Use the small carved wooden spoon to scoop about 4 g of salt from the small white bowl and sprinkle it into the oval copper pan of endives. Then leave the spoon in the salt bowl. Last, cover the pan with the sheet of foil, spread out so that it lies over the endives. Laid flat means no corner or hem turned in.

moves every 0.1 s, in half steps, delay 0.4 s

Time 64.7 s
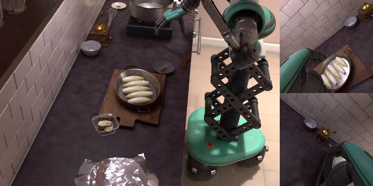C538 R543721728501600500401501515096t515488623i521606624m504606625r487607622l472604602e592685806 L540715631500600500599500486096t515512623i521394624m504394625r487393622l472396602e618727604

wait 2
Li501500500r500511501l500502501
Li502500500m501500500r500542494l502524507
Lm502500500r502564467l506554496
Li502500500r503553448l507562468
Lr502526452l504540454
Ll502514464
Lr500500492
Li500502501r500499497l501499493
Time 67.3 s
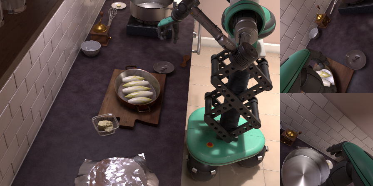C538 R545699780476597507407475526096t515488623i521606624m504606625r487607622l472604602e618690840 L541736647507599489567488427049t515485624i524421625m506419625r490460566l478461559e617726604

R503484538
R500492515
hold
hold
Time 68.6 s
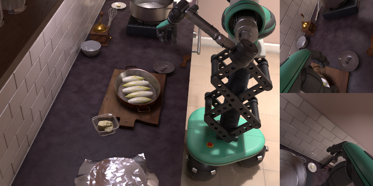C538 R546691800468594511411466529096t515488623i521606624m504606625r487607622l472604602e627695848 L541741650507599488555486418053t515487624i524419625m507419625r490460566l478461560e617725604

L511532521504530499500e491532504
L512536528506534500500e488528505
R500498500500500502500 L514536535508540500500e486526507
L514538543509544498500e475528510
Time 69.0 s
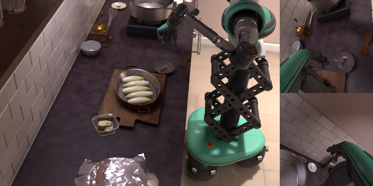C538 R546691800468594511411466529096t515488623i521606624m504606625r487607622l472604602e627696848 L543746652507599488545486412053t515487624i524419625m507419625r490460566l478461560e616729604

L514534549510548501500e472530513
L514532557510552502500e467530516
L517530562509556504500e462526519
L520528567511558505500e458516520
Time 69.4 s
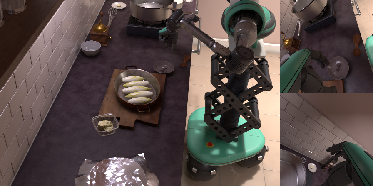C538 R546691800467594511411466529096t515488623i521606624m504606625r487607622l472604602e627696848 L545753659505599491519490402053t515487624i524419625m507419625r490460566l478461560e613735606

L523526572511562505500e455510522
L525522572509564506500e452508525
L528518569509564506500e449502528
L529516565507564506500e449494530
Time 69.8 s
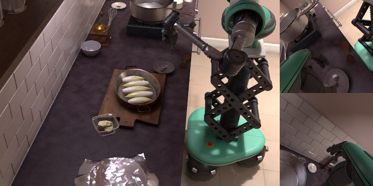C538 R545691800467594511411466529096t515488623i521606624m504606625r487607622l472604602e627696848 L548760671500600496481497402053t515487624i524419625m507419625r490460566l478461560e605740610

L532516560505564505500e451486529
L532514554505564505500e450480533
L532514545503562503500e455476530
L532512537500558502500e457470530
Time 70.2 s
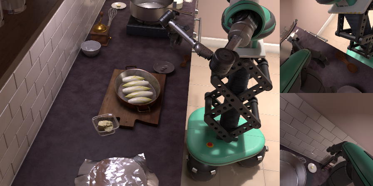C538 R545691800467594511411466529096t515488623i521606624m504606625r487607622l472604602e627696848 L553765686496600503439500421053t515487624i524419625m507419625r490460566l478461560e594741615

L530512528498554501500e462464527
L526512519498550501500e469464525
L522510510496544499500e473462524
L522508503494540499500e478462521
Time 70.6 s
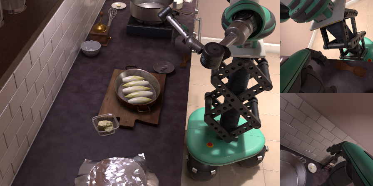C538 R545691800467594511411466529096t515488623i521606624m504606625r487607622l472604602e627695848 L561768698495600508408498461053t515487624i524419625m507419625r490460566l478461560e584735622

L516508500494536499500e480464522
L513508497494530499500e485466517
L510506494492524498500e488470515
L508504492495520497500e490476514
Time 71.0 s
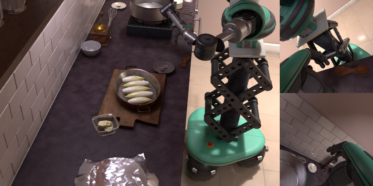C538 R545691800467594511411466529096t515488623i521606624m504606625r487607622l472604602e627695848 L565770701497600506400498491053t515487624i524419625m507419625r490460566l478461560e578727627

L506502493497516497500e493480513
L505502495496510499500e496484507
L503500497498506500500
hold
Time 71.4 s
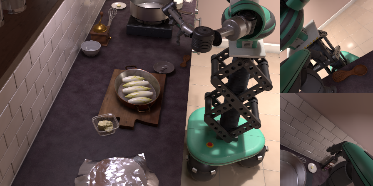C538 R545691800467594511411466529096t515488623i521606624m504606625r487607622l472604602e627696848 L568772700499600502401499514053t515487624i524419625m507419625r490460566l478461560e576721631

hold
R500500500
hold
hold
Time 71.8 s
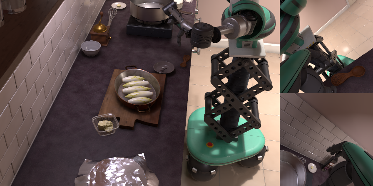C538 R545691800467594511411466529096t515488623i521606624m504606625r487607622l472604602e627695848 L569772699500600500402500519053t515487624i524419625m507419625r490460566l478461560e575719632

L503512503500504500500
L506530508500508500500
L512550511498514500500
L513560514500516502500e484516523
L511556513500516502500
L508542510500512500500
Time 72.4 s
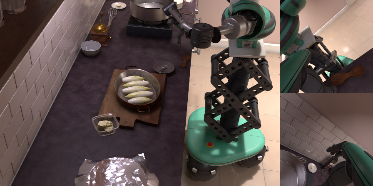C538 R546691800467594511411466529096t515488623i521606624m504606625r487607622l472604602e627695848 L569775700500600500402500522053t515487624i524419625m507419625r490460566l478461560e575720632

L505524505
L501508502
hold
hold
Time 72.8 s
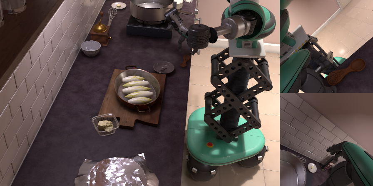C538 R545691800467594511411466529096t515488623i521606624m504606625r487607622l472604602e627696848 L571786702500600499405500531053t515487624i524419625m507419625r490460566l478461560e571724637

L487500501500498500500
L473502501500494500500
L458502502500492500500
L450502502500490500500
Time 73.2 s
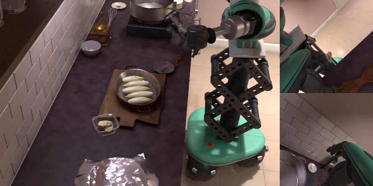C538 R545691800467594511411466529096t515488623i521606624m504606625r487607622l472604602e627696848 L572788703500600499405500533053t515487624i524419625m507419625r490460566l478461560e571725637

L454502501500492502500
L467502502500494502500e496494507
L484500500
hold
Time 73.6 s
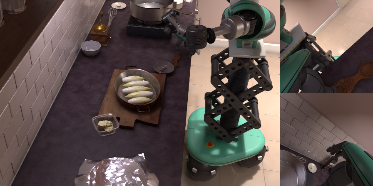C538 R545691800467594511411466529096t515488623i521606624m504606625r487607622l472604602e627696848 L564788703500600499404501527053t515487624i524419625m507419625r490460566l478461560e570725639

hold
hold
hold
L498500501500498500500
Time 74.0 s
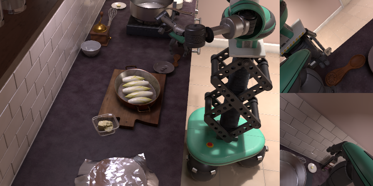C538 R545691800467594511411466529096t515488623i521606624m504606625r487607622l472604602e627695848 L559788703500600499403500525053t515487624i524419625m507419625r490460566l478461560e570725640

L496502501500496500500
L494504500500494500500
L492506500500494500500
L494508499
L498510500500498500500
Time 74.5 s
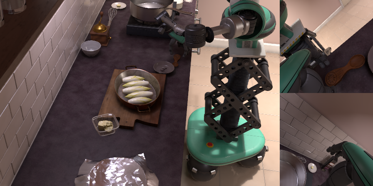C538 R545691800467594511411466529096t515488623i521606624m504606625r487607622l472604602e627695848 L559789703500600499403500524053t515487624i524419625m507419625r490460566l478461560e570725640

L500512500
L502512500
L502510500
L500510500
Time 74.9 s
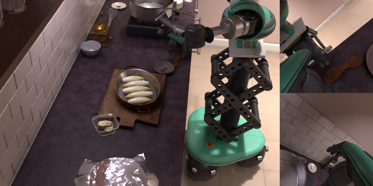C538 R545691800467594511411466529096t515488623i521606624m504606625r487607622l472604602e627695848 L558790703500600499402500521053t515487624i524419625m507419625r490460566l478461560e569726640

L500510500
L500500500
Lt500501500m499500500
hold
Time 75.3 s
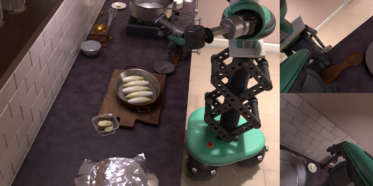C538 R545691800467594511411466529096t515488623i521606624m504606625r487607622l472604602e627695848 L558792703500600499402500520053t515487624i524419625m507418625r490460566l478461560e569727641

hold
hold
hold
L500500498502500500500t500497500i500503500m500503500
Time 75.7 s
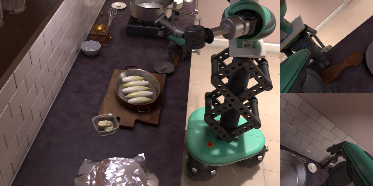C538 R545691800467594511411466529096t515488623i521606624m504606625r487607622l472604602e627695848 L558793703500600499402500520054t515488624i524419625m506418625r490460566l478461560e569727641

L499500498502500499500t500491500i500508500m500508500
Lt500488500i500512500m500512500
L500500500t500489500i500512500m500512500
Lt500489500i500511500m500511500
Lt500501500i500501500m501500500
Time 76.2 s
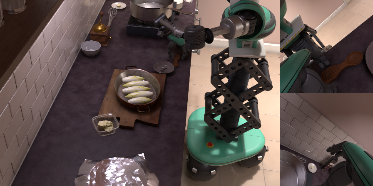C538 R545691800467594511411466529096t515488623i521606624m504606625r487607622l472604602e627695848 L558793703500600500402500520052t515487624i524420625m506420625r490460566l478461560e570727640

Lt500494499i499502499m500501499r500500499l501500499
Lt501487496i499504498m500504497r500500497l501500497
Lt501482496i499507498m500507497
Lr500500497
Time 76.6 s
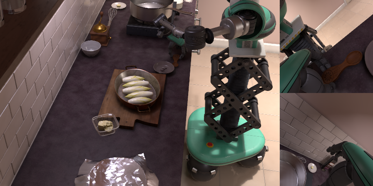C538 R546691800467594511411466529096t515488623i521606624m504606625r487607622l472604602e627695848 L558792703500600500402500520033t515480625i524432626m506431626r490460566l478461560e570727640

L500496500t501483496i499509498m500509497r500500497l501500497
L498480500500498500500
L492458498500494500500r500500497
L484436496500486500500m499509498r500500497l500500498
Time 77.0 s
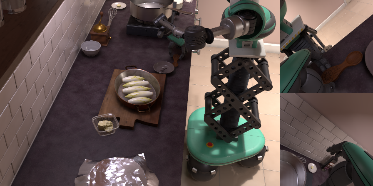C538 R545691800467594511411466529096t515488623i521606624m504606625r487607622l472604602e627695848 L558792703500600500402500520032t515478624i524431625m507430625r490460563l479461557e570727640

L479426495500480500500
L471430493500472498500t502483496r500499497l500499498e510472486
L466446489500464498500
L464460489501462496500
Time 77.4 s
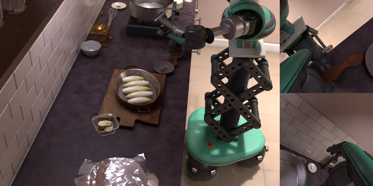C538 R545691800467594511411466529096t515488623i521606624m504606625r487607622l472604602e627695848 L556785703500600500401500516032t515478624i524432625m507430625r490460560l479461554e570725639

L464470489503462497500r500499498l500499499
L464474489502462499500
L464474489502460499500
L466474487500460498500r499498499l500499499
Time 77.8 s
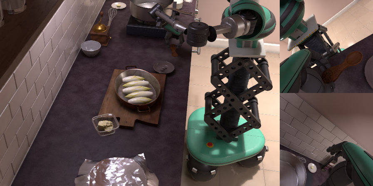C538 R546691800467594511411466529096t515488623i521606624m504606625r487607622l472604602e628695848 L550773701501600501400501495032t515478624i524432625m506431625r490459558l479460553e572720636

L466476487500462498500e509490488
L466476489502462499500e509490488
L464476489503462497500e509490490
L464474487503462497500e506494491
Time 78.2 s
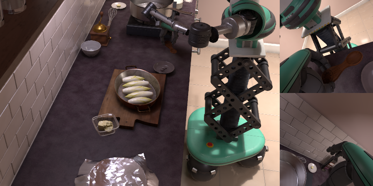C538 R545691800467594511411466529096t515488623i521606624m504606625r487607622l472604602e628695848 L543768699503600504405504468032t515478624i524432625m506431625r490458556l478459552e574720633

L464474487502462499500
L466476487500460498500
L466474489500460498500
L466474489502462499500
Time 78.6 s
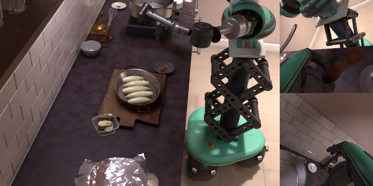C538 R545691800467594511411466529096t515488623i521606624m504606625r487607622l472604602e628695848 L535763696504600506418506443032t515478624i524432625m506431625r490457556l478458551e576718631

L464474489502462499500
L464476489502462500500
L464476489502462500500e511486490
L463474491501462502500
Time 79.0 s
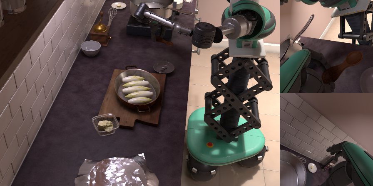C538 R545691800467594511411466529096t515488623i521606624m504606625r487607622l472604602e627695848 L528757694503600508438508422032t515478624i524432625m506431625r490457556l478458551e578718629

L461474490501460502500
L461478492501460504500
L461476492501462504500
L460476494500462506500
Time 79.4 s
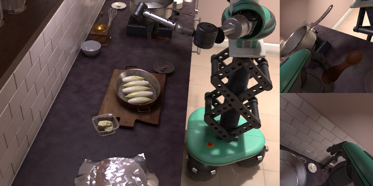C538 R545691800467594511411465529096t515488623i521606624m504606625r487607622l472604602e628695848 L519751691501599510465510407032t515478624i524432625m506431625r490457556l478458551e580715627

L458476493499462506500
L460476494498462508500
L458476495499462510500
L458476495499462510500e507484498
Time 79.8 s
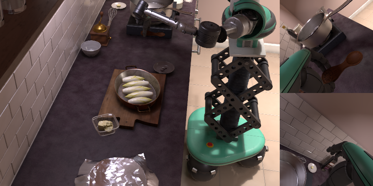C538 R545691800467594511411466529096t515488623i521606624m504606625r487607622l472604602e628695848 L511747690496599511489510401032t515478624i524432625m506431625r490457556l478458551e581714625

L458478495498462510500e506480500
L457478497497462512500
L455478499497464512500
L455476499497464512500
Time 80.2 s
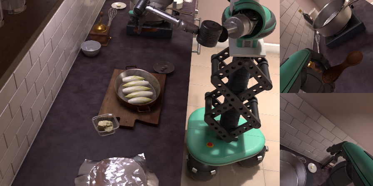C538 R545691800467594511411466529096t515488623i521606624m504606625r487607622l472604602e628695848 L501742688487599507519510402032t515478624i524432625m506431625r490457556l478458551e582712625

L455478499497462512500
L457478499497462514500
L455480499497464514500
L455480499497464514500e491474520
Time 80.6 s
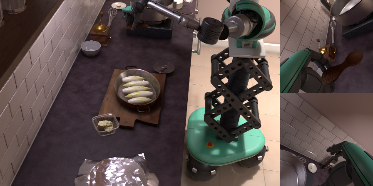C538 R545691800467594511411466529096t515488623i521606624m504606625r487607622l472604602e627695848 L492738687480598502541510409032t515478624i524432625m506431625r490457556l478458551e582708626

L455480499497462512500e492468525
L455478499495462511500
L455478499495462511500
L455478499497462514500
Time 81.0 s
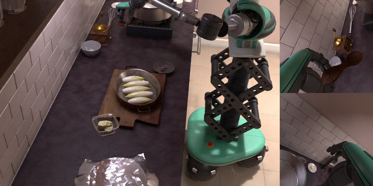C538 R546691800467594511411466529096t515488623i521606624m504606625r487607622l472604602e627695848 L483733687472596493563513423032t515478624i524432625m506431625r490457556l478458551e581704629

L453480498497462514500
L453478498495464511500
L455480499495464511500
L463484499498470510500
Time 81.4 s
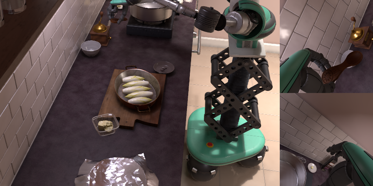C538 R545691800467594511411466529096t515488623i521606624m504606625r487607622l472604602e628695848 L473729686468593483580517443032t515478624i524432625m506431625r490457556l478458551e578699636

L473490499498478508500
L486494498499488504500
hold
L500498498
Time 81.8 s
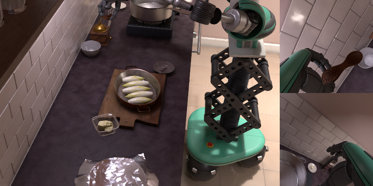C538 R545691800467594511411466529096t515488623i521606624m504606625r487607622l472604602e627695848 L464724685466590472591523465032t515478624i524432625m506431625r490457556l478458551e573696647

hold
L500500500
R500508502e489516501 L500510502e495518497
R498522501e479536503 L498524501498500500500t500483496m500509496e486550490
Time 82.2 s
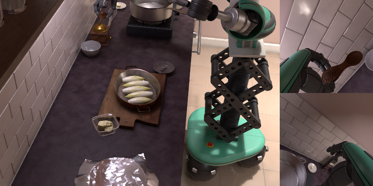C538 R545691800467594511411466529096t515488623i521606624m504606625r487607622l472604602e627695848 L461723685466589469593525472032t515478624i524432625m506431625r490457556l478458551e572695649

R496538501e472552503 L498540501e481576487
R494548500500500498500e472560503 L496550499e479586484
R496554499e474564504 L496554499e481586485
R498546500e477560502 L498546501e482578489
R500542500e477558502 L500542500e484576492
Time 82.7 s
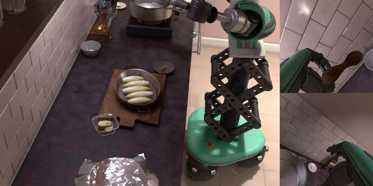C538 R545694800467594511411466529096t515488623i521606624m504606625r487607622l472604602e624702848 L461727685467589469593525471032t515478624i524432625m506431625r490457556l478458551e570704648

R502538500e477552500 L502538500e485568492
R500540500e479550501 L502536500e485564492
R500540500e479552501 L500540500t502483496m500509497e485566494
R500542500e477554500 L500542500e483570496
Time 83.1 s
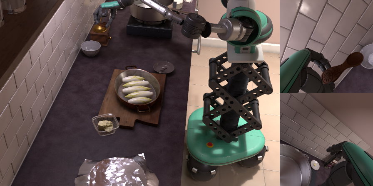C538 R544705800468594511411466529096t515488623i521606624m504606625r487607622l472604602e619715849 L460738685467589468593524472032t514478624i524432625m506431625r490457556l478458551e566721645

R500542500e477554500 L500540500e483572496
R502542500e475554500 L502538500e482574497
R502536499e477550500 L502534500e484568498
R504534499e477546500 L502530499e484566500
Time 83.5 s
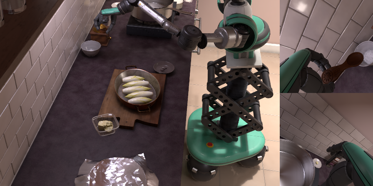C538 R544715800468594511411466529096t515488623i521606624m504606625r487607622l472604602e615726850 L460748685467589468593524472032t515478624i524432625m506431625r490457556l478458551e563736644

R506530500e478546498 L502530499e483568502
R504522499e472542495 L502520499e480568505
R504510499500500502500e475532494 L504508501500500502500e482556508
R504500499e484516496 L504496501e490532508
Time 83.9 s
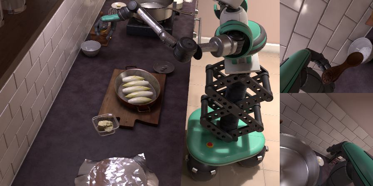C538 R544722800468594511411466529096t515488623i521606624m504606625r487607622l472604602e610737850 L460755685467589469593524472032t515478624i524432625m506431625r490457556l478458551e559750643

hold
hold
hold
hold
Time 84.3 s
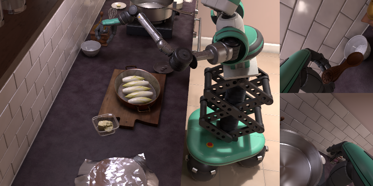C538 R545726800467594511411466529096t515488623i521606624m504606625r487607622l472604602e605743849 L460759685466589469593525471032t515478624i524432625m506431625r490457556l478458551e556762644

L477502500494500500500
L456498501487502501500t503483496
L435494504483502504500
L420494504478502505500
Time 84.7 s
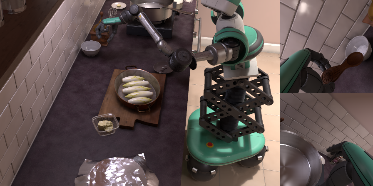C538 R546726800467594511411465529096t515488623i521606624m504606625r487607622l472604602e605743849 L461758685466589469592525472032t515478624i524432625m506431625r490457556l478458551e556761644

L416496505474502506500
L426498508471502507500
L452508517469502509500
L480516524467502508500
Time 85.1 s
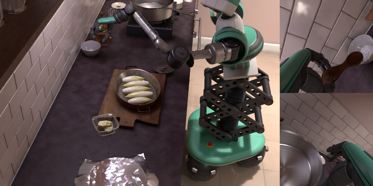C538 R545726800467594511411465529096t515488623i521606624m504606625r487607622l472604602e605743849 L451757685465585461592523468032t516478624i524432625m506431625r490457556l478458551e552757655

L497520522471500507500
L502516517480500507500
L502510509489500503500
hold
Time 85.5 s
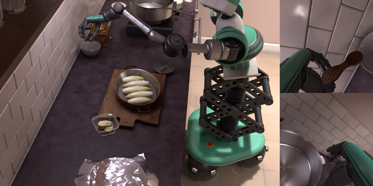C538 R545726800467594511411465529096t515488623i521606624m504606625r487607622l472604602e605743849 L438758687462574444591519463032t516478624i524432625m506431625r490457556l478458551e549754669

hold
hold
L500510506491502502500
L501520513481502501500
